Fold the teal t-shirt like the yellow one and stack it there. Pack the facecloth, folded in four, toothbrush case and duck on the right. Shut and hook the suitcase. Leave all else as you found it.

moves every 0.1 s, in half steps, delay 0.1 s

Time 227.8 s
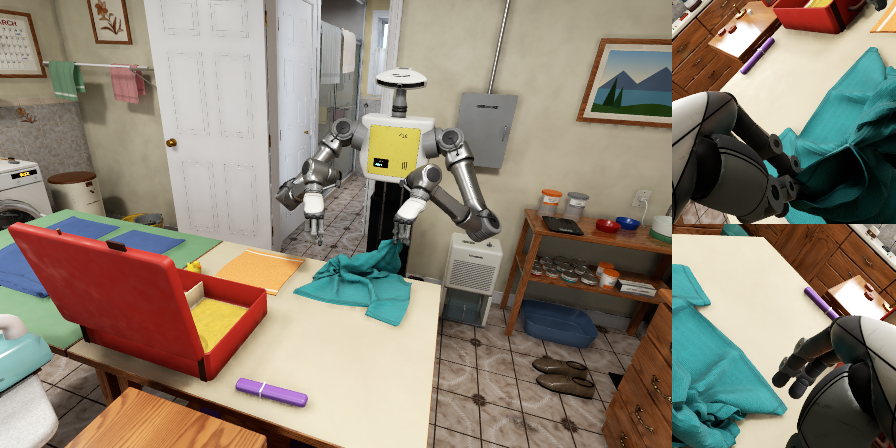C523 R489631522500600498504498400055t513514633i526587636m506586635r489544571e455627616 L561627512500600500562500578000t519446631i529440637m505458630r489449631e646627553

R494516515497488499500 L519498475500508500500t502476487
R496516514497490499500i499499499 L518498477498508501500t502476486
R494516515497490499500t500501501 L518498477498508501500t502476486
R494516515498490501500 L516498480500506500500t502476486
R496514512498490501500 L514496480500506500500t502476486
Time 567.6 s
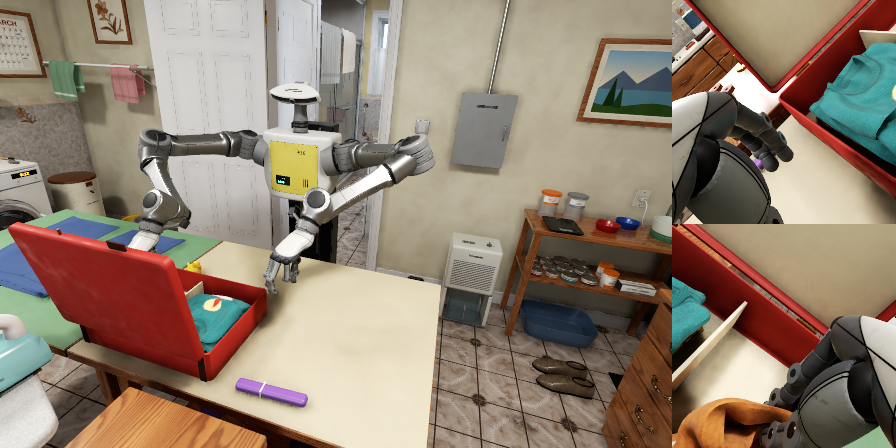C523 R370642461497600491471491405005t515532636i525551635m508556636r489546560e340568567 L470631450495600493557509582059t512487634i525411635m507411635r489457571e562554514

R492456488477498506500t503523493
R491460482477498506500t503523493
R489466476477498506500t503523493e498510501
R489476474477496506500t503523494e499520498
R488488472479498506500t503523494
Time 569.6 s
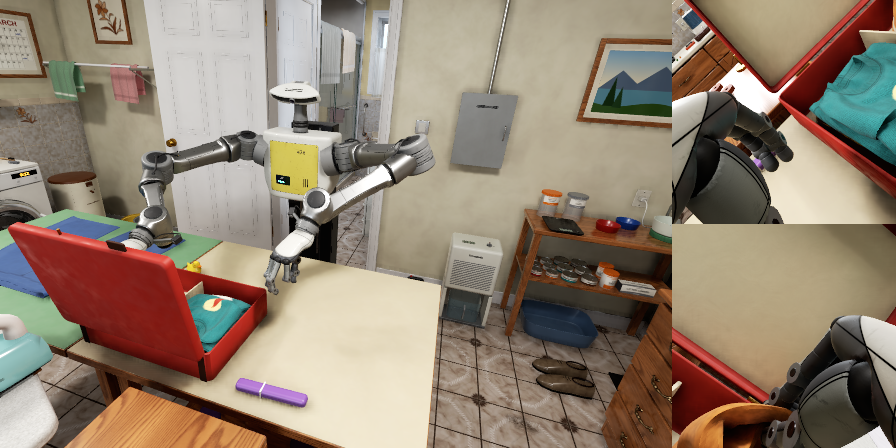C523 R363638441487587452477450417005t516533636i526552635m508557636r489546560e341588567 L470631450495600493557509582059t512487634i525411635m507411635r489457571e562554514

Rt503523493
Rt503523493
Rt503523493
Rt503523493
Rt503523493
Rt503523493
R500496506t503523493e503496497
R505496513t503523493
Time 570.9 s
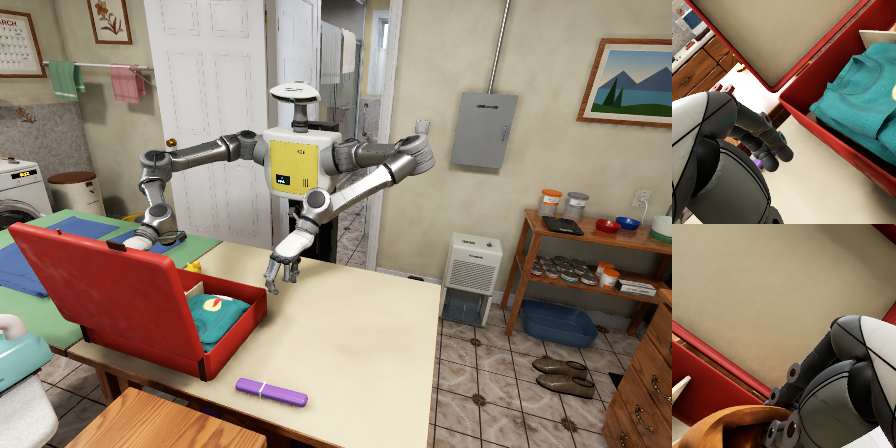C523 R365638446487587452477450416005t516533636i526552635m508557636r489546560e337587571 L470631450495600493557509582059t512487634i525411635m507411635r489457571e562554514

R515508537502498499500t503523493e490498512
R513510538504498499500t503523493e491496510
R512514538506500498500t503523493e491498510
R513524538506500498500t503523493e493504509
R513526538508500499500t503523493e496508506
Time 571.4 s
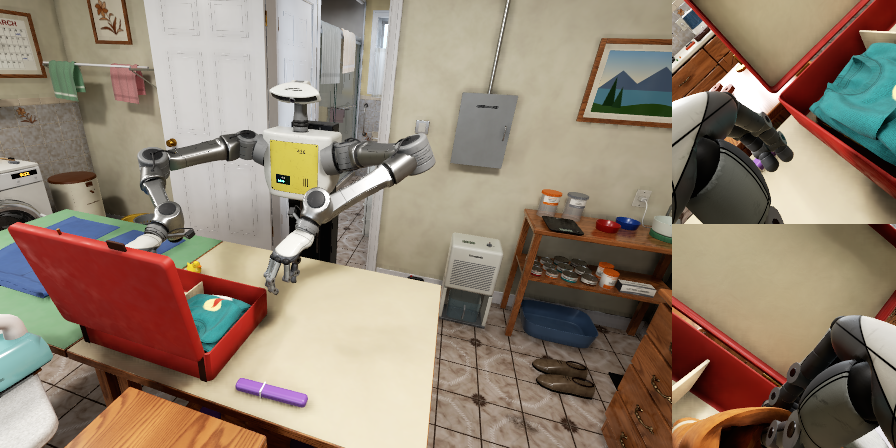C523 R369642456489588454478453415005t516533636i526552635m508557636r489546560e334586574 L470631450495600493557509582059t512487634i525411635m507411635r489457571e562554514

R513526536508500499500t503523493e496502506
R513530536511500496500t503523493e497502503
R511530532513500495500t503523493
R511526530516500497500t503523493
R510528528516500497500t503523493
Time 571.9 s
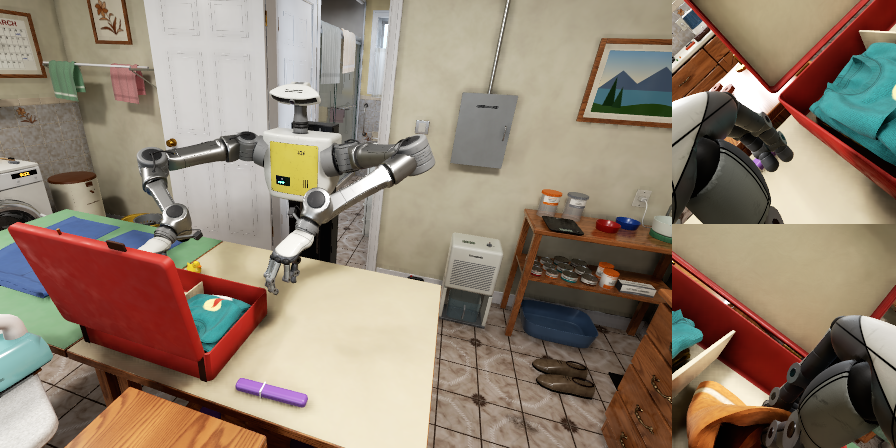C523 R371649464491592462477461411005t515533636i526552635m508556636r489546560e333586576 L470631450495600493557509582059t512487634i525411635m507411635r489457571e562555514

R509526526514500497500t503523493
R508526523514500497500t503523493
R507522521512500498500t503523493
R507520519511498496500t503523493m499492496
R504518518509500497500t503523493
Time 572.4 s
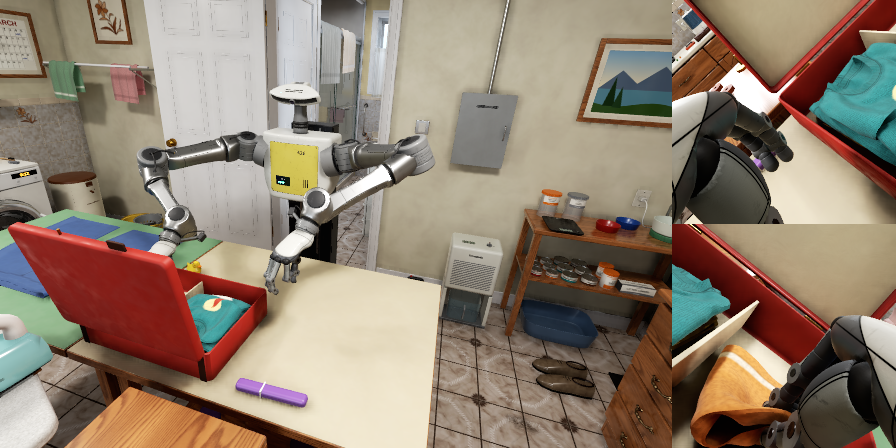C523 R374656470493596473476472407005t515532636i525551635m507556636r489546560e333586576 L470631450495600493557509582059t512487634i525411635m507411635r489457571e562555514

R503514514508500497500t503523493
R503508508506500500500t503524493
Rt503524494
Rt503524494
Rt503524494
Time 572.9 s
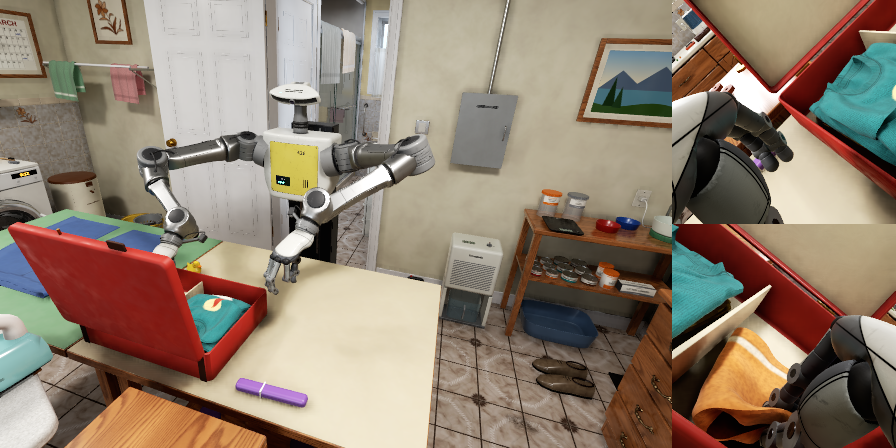C523 R374659472494597478476478406005t515532637i525551635m508555635r489546560e333586576 L470631450495600493557509582059t512487634i525411635m507411635r489457571e562555514

Rt503524493m498492497
Rt503522493i499495498m499494497r500500501
R501502504504500499500t501511496i501507501m500505499r500499504
R501504504506500498500t499495498i503522502m500520500r501497507e509488488
R501502504506500498500t498487498i500531501m499525500r500498507e507492491
Rt497483499i501527498m499524500r500499506e503496497
Rt498489499i498516498m500512500r500500505
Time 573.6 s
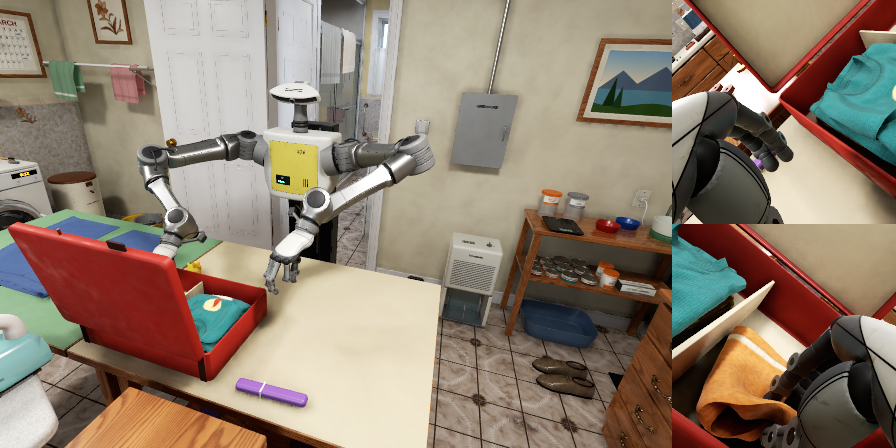C523 R374660473495598482475481405041t514522634i527579636m507579635r489544568e334584575 L470631450495600493557509582059t512487634i525411635m507411635r489457571e562554514

Ri499505499m500504500
Rt500500499i499500500
Rt500501500
hold
hold
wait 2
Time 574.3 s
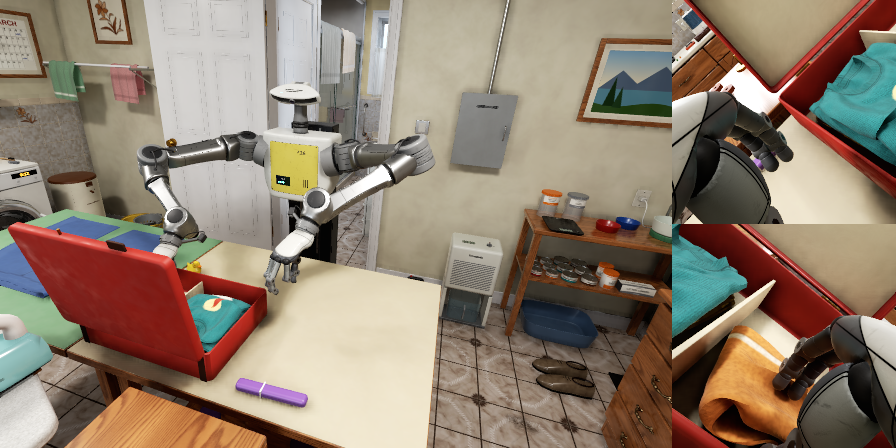C523 R374660473495598482475481405048t513519634i526583635m507583635r489544571e333584575 L470631450495600493557509582059t512487634i525411635m507411635r489457571e562554514

hold
R499494503
R499486504504500499500
R502478506508500497500
R502472506509500497500
R502466506510500499500
R501460504508500499500
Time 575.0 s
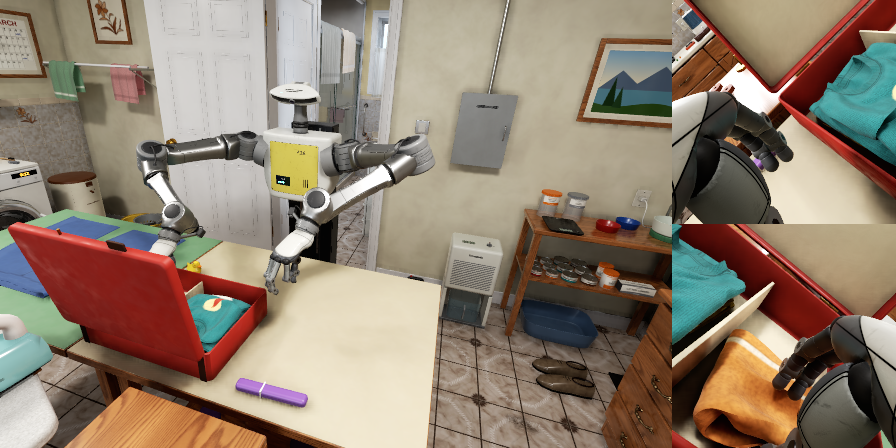C523 R375654474497599488475488404048t513519634i526583635m507583635r489544571e334578574 L470631450495600493557509582059t512487634i525411635m507411635r489457571e562554514

R501458502506500498500e506460494
R499458503506500498500
R501456502
R501456502
R501458502502500499500
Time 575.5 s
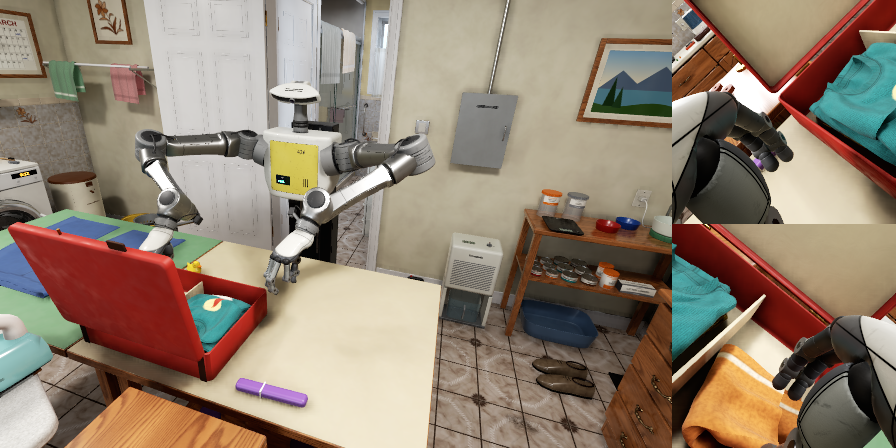C523 R375643474498600491475491404048t513519634i526583635m507583635r489544571e334569574 L470631450495600493557509582059t512487634i525411635m507411635r489457571e562554514

R499460503
R499466503502500499500
R499470503
R501476502502500499500
hold
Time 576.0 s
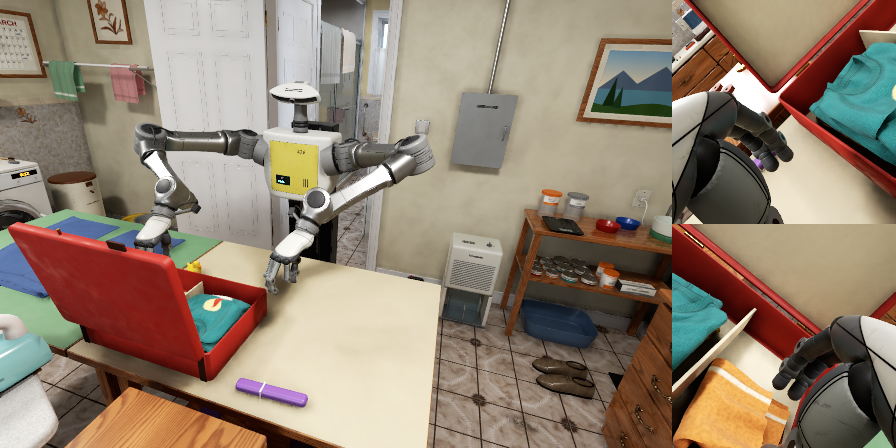C523 R375637474499600493475493403048t513519634i526583635m507583635r489544571e334564575 L470631450495600493557509582059t512487634i525411635m507411635r489457571e562554514

hold
hold
R502504493503500501500
R505512483504502501500
R508518476508502497500e530508464
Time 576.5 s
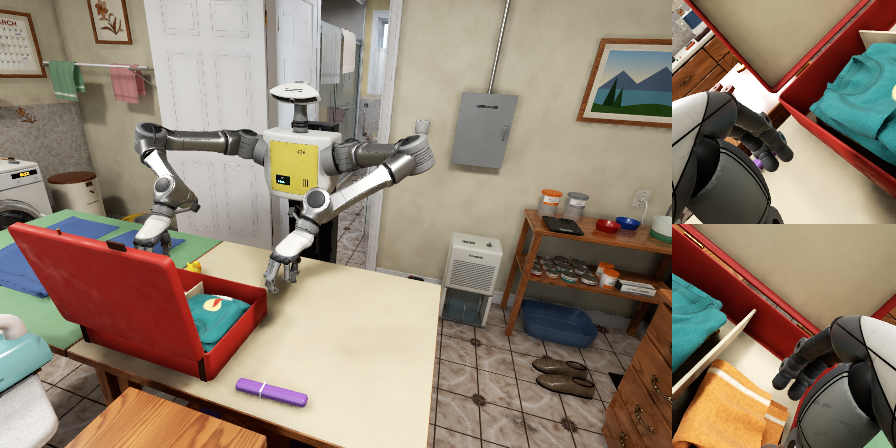C523 R375637472498600495475495403048t513519634i526583635m507583635r489544571e336564573 L470631450495600493557509582059t512487634i525411635m507411635r489457571e562554514

R510524473508502497500e531510463
R509528471508502497500e536510459
R508532474510502499500e535518462
R506534475509504497500e535526462
R503538480509504497500e534526464
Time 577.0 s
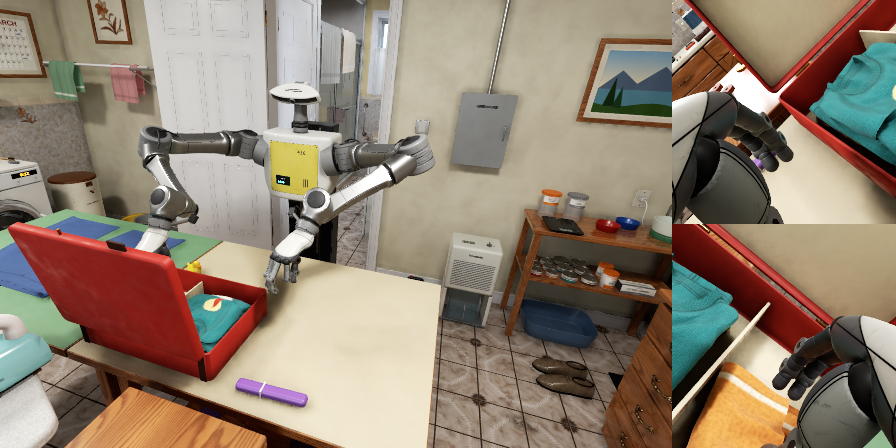C523 R378647464502600505472505404048t513519634i526583635m507583635r489544571e344567564 L470631450495600493557509582059t512487634i525411635m507411635r489457571e562554514

R501540485509502497500
R500538489508502499500
R499538492506502500500
R500536494506502498500
R501532496506502498500
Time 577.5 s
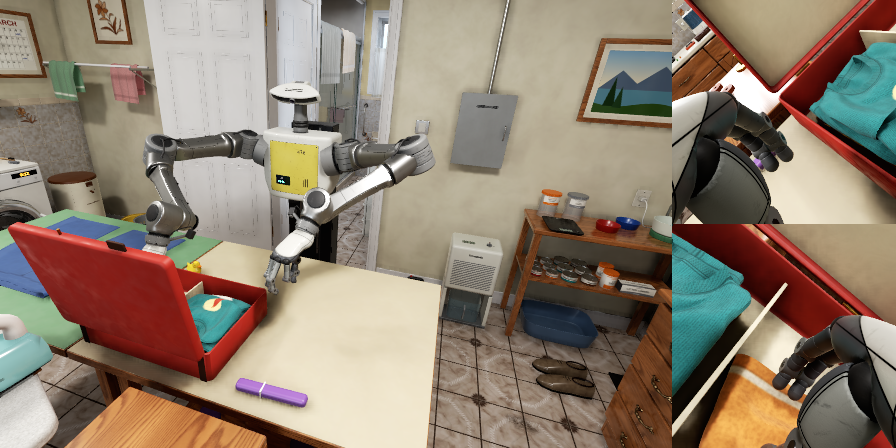C523 R378656462504599512471512405048t513519634i526583635m507583635r489544571e350573559 L470631450495600493557509582059t512487634i525411635m507411635r489457571e562554514

R499526498
R501514502
R497504503500500500500
hold
R499500503
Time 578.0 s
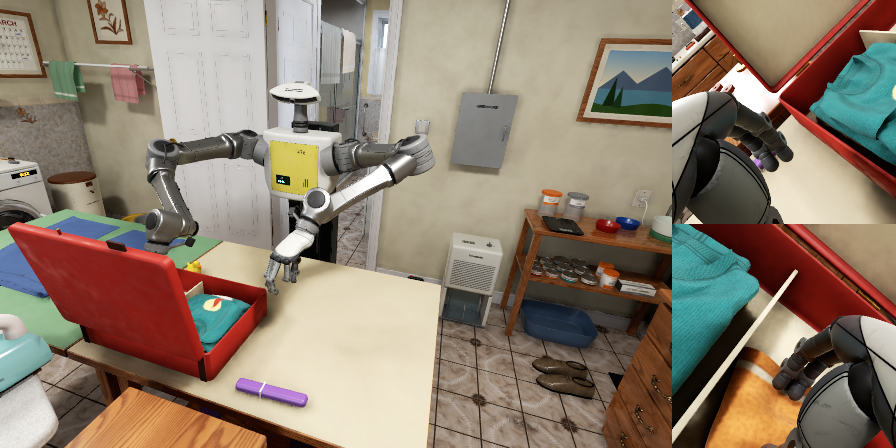C523 R378659461504599513470514405048t513519634i526583635m507583635r489544571e351575558 L470631450495600493557509582059t512487634i525411635m507411635r489457571e562554514

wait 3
R497500503
Ri499500501
hold
hold
R496500506
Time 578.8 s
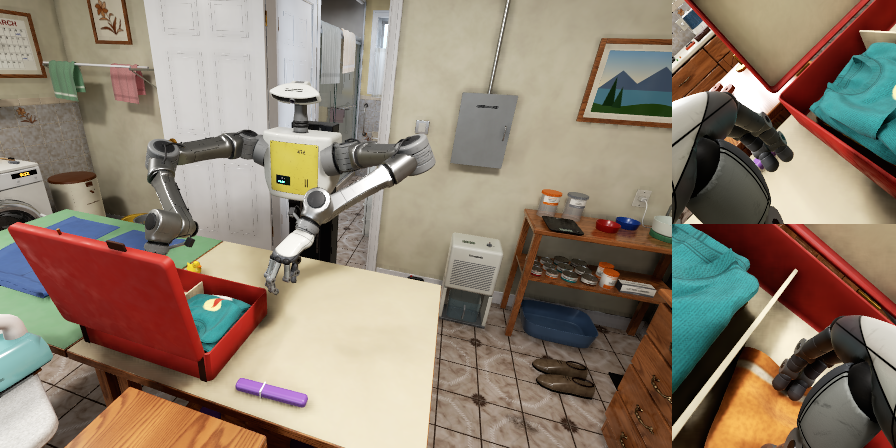C523 R378660461504599513471514405047t513519634i525582636m507583635r489544571e351575558 L470631450495600493557509582059t512487634i525411635m507411635r489457571e562554514

R492500507
R488500508
R486500507i500501499
R484500508
R483498510
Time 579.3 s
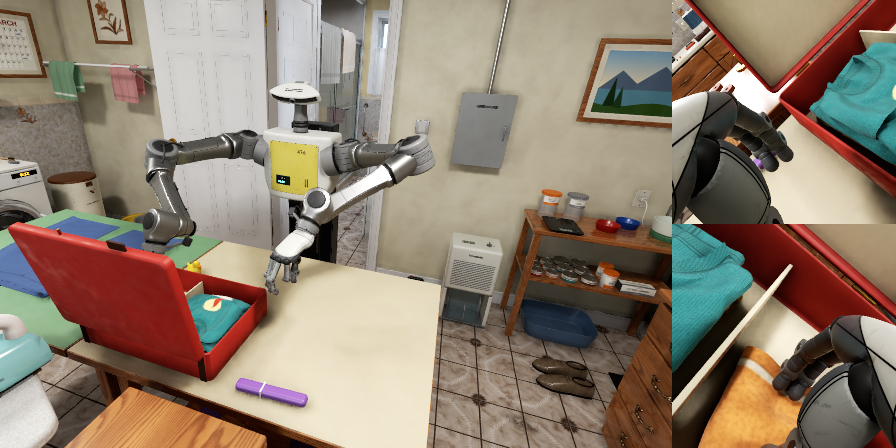C523 R375660462504599513471514405048t513519634i525583635m507583635r489544571e349575559 L470631450495600493557509582059t512487634i525411635m507411635r489457571e562554514

R484498510
R484498510
R486500507
R489500506i501499500
hold
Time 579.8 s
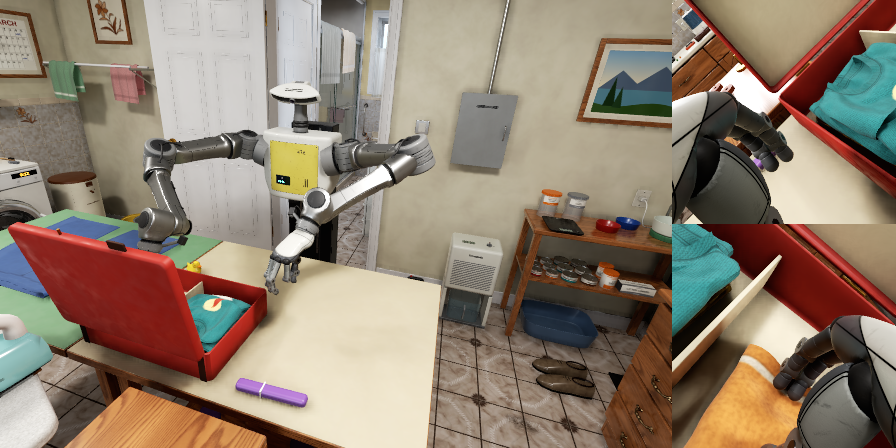C523 R371660463504599513471514405048t513519634i526584635m507583635r489544571e347575561 L470631450495600493557509582059t512487634i525411635m507411635r489457571e562554514

R498498505
hold
hold
hold
R499492503498500501500i499499500 L500498487498498501500t500501500i500499500m500499500
R499484504496500501500i499499501e502488499 L500498470498496501500t500502500
